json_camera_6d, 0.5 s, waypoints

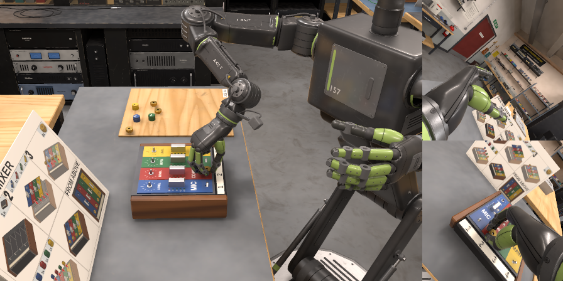R -8 76 1133, 0 84 54, -92 20 -32, 10, tips 19 35 123, 23 55 123, 7 65 126, -10 40 58, -21 40 52. L 196 -1 665, -95 -24 17, 26 -42 87, 96, tips 15 12 123, 21 -106 124, 4 -106 125, -13 -107 122, -28 -104 102. Base. Camera 782, 2 -83 -55
{"right": {"position": [-0.008, 0.076, 1.133], "rotation": [0.384, 0.499, -0.777, -0.923, 0.204, -0.325], "gripper": 0.010, "thumb": [0.019, 0.035, 0.123], "index": [0.023, 0.055, 0.123], "middle": [0.007, 0.065, 0.126], "ring": [-0.010, 0.040, 0.058], "little": [-0.021, 0.040, 0.052]}, "left": {"position": [0.196, -0.001, 0.665], "rotation": [0.143, -0.875, -0.462, 0.261, -0.417, 0.871], "gripper": 0.096, "thumb": [0.015, 0.012, 0.123], "index": [0.021, -0.106, 0.124], "middle": [0.004, -0.106, 0.125], "ring": [-0.013, -0.107, 0.122], "little": [-0.028, -0.104, 0.102]}, "base": [0.000, 0.000, 0.000]}

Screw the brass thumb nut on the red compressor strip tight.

{"right": {"position": [-0.011, 0.073, 1.137], "rotation": [0.290, 0.528, -0.798, -0.957, 0.152, -0.247], "gripper": 0.000, "thumb": [0.020, 0.058, 0.114], "index": [0.021, 0.045, 0.120], "middle": [0.005, 0.048, 0.119], "ring": [-0.011, 0.041, 0.057], "little": [-0.022, 0.041, 0.051]}, "left": {"position": [0.195, -0.003, 0.666], "rotation": [0.142, -0.877, -0.460, 0.262, -0.415, 0.871], "gripper": 0.096, "thumb": [0.015, 0.012, 0.123], "index": [0.021, -0.106, 0.124], "middle": [0.004, -0.106, 0.125], "ring": [-0.013, -0.107, 0.122], "little": [-0.028, -0.104, 0.102]}, "base": [0.000, 0.000, 0.000]}
